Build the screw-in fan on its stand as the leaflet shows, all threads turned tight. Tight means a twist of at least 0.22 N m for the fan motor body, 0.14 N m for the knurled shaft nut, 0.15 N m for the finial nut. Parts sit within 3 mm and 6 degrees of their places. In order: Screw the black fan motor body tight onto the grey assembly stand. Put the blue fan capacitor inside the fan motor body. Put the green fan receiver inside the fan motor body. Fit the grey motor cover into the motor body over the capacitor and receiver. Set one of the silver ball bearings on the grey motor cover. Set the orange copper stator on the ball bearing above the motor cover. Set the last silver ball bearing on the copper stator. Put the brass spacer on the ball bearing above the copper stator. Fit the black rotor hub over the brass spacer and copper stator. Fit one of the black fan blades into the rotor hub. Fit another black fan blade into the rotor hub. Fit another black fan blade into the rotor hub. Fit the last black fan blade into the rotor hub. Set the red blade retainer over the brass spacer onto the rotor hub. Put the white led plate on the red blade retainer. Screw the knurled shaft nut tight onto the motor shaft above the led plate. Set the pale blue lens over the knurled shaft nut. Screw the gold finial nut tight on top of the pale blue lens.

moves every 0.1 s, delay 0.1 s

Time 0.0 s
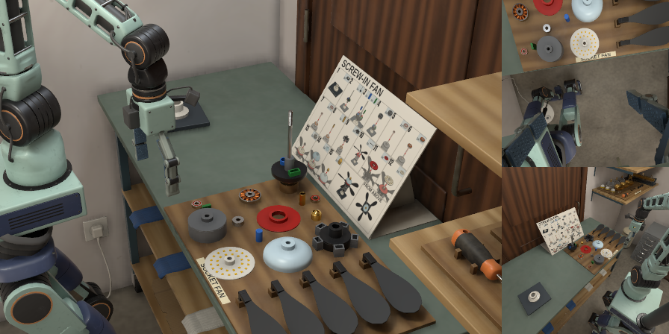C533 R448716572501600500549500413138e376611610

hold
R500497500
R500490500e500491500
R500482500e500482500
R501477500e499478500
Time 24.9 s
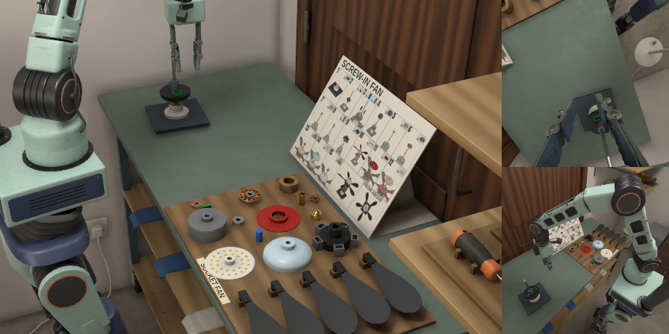C533 R454723714499600504404500473038e409609650

R522517444500496500500
R524517442500496501500
R524517442501495501500
R523516443501495500500
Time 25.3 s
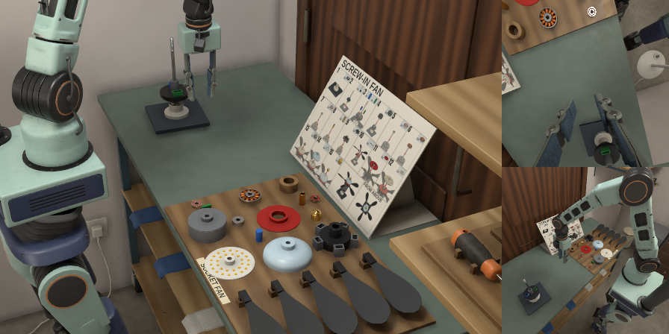C533 R464731688498600504406500467038e414605640

R523516444500496500500
R524517443500496500500
R524517443501496501500
R523516444501496501500
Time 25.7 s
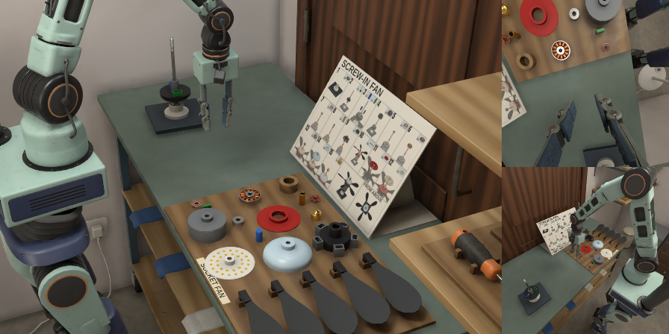C533 R475738663498600506408500460038e421605632

R523517444500495500500
R523517443500495500500
R524516443501496500500
R524516443501496500500
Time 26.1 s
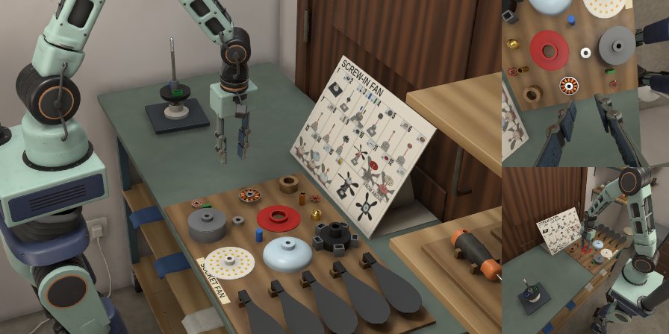C533 R485746637496600507411499454038e432608624

R523517442500495500500
R523518444500495500500
R520521451501496500500
R515523463
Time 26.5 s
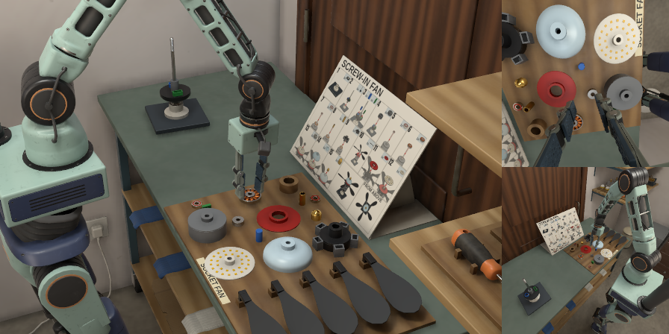C533 R495753612494599509414500448038e445614614

R508523480
R503518495499499499500
R500509501
hold
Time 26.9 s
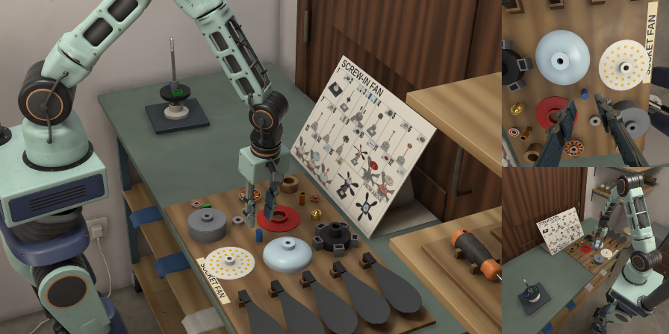C533 R500763601494599509416500446038e454621608

hold
hold
R501508500
R501517500
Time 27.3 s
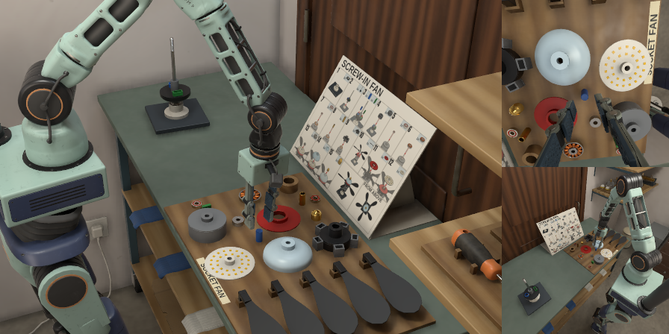C533 R499763602494599509416500446038e454621608

R501520500
R500518500
R499511500
hold
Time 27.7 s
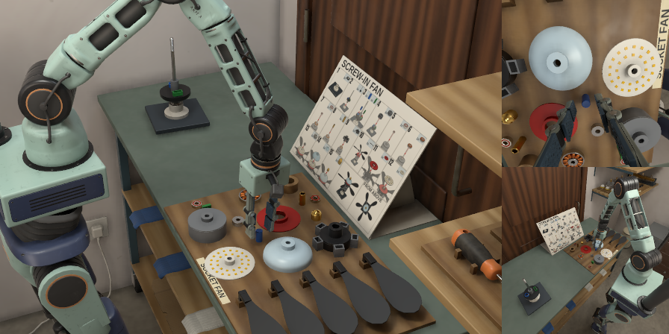C533 R499771601494599509416500446038e459626607

hold
R500500500500500500462
hold
hold
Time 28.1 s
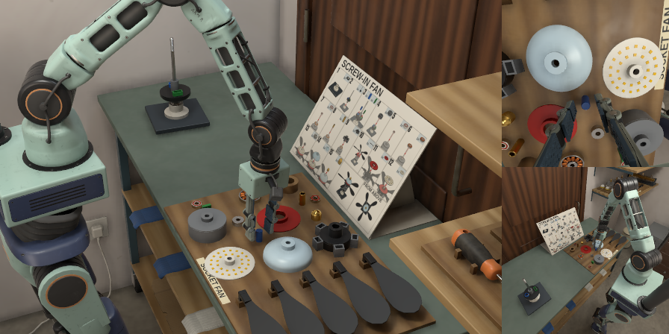C533 R500772601495599509416500446035e459626607

hold
hold
hold
hold
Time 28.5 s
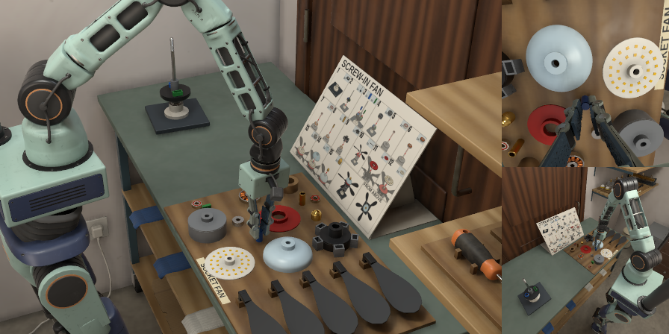C533 R500772601494599509416500446015e459627607

hold
R500492500
R499483503500499500500
R493477516500492500500
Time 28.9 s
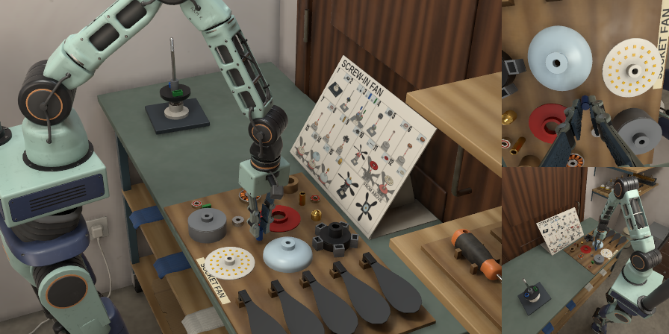C533 R500770601495599509416500446014e458626607

R487474531500483500500
R483474543500477500500
R479476550500473501500
R477477553500471501500
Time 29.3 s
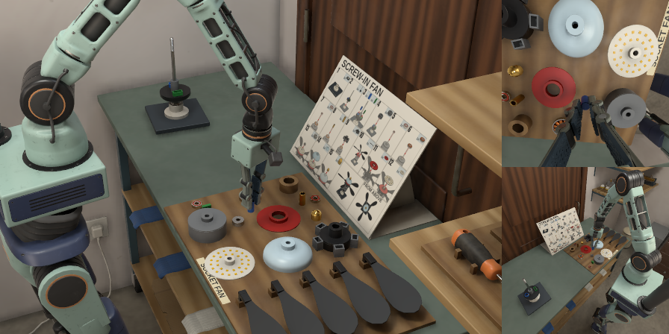C533 R494758617493599507434501425014e449617613

R478477554500471501500
R478477554500471501500
R479477553500471500500
R479476553500471500500
